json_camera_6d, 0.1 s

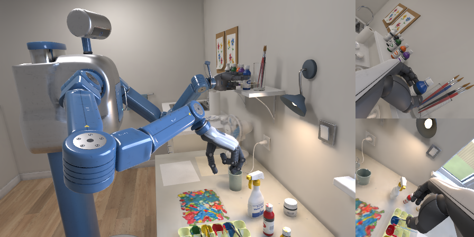R 189 205 956, 7 96 26, 100 -7 -1, 49, tips 21 31 177, 33 101 178, 9 102 178, -14 57 94, -30 56 85. L 388 -234 1337, 97 4 -26, -26 27 -93, 35, tips 22 -40 176, 34 -96 178, 9 -96 177, -14 -61 79, -31 -59 72. Camera 754, -7 -96 -26
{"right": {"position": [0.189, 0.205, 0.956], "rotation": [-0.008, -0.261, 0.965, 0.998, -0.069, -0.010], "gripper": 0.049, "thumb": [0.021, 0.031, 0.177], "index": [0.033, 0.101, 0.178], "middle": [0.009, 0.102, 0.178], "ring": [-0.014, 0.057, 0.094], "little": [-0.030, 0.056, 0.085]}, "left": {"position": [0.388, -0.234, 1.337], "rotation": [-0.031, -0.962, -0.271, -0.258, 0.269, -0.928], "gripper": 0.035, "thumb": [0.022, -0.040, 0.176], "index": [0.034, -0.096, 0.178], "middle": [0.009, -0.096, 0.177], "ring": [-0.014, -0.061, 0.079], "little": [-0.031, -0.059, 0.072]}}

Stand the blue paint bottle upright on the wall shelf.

{"right": {"position": [0.189, 0.205, 0.956], "rotation": [-0.008, -0.261, 0.965, 0.998, -0.069, -0.010], "gripper": 0.049, "thumb": [0.021, 0.031, 0.177], "index": [0.033, 0.102, 0.178], "middle": [0.009, 0.102, 0.178], "ring": [-0.014, 0.058, 0.093], "little": [-0.030, 0.056, 0.085]}, "left": {"position": [0.388, -0.234, 1.337], "rotation": [-0.030, -0.962, -0.270, -0.258, 0.269, -0.928], "gripper": 0.036, "thumb": [0.022, -0.039, 0.176], "index": [0.034, -0.096, 0.178], "middle": [0.009, -0.097, 0.177], "ring": [-0.015, -0.060, 0.079], "little": [-0.030, -0.059, 0.073]}}
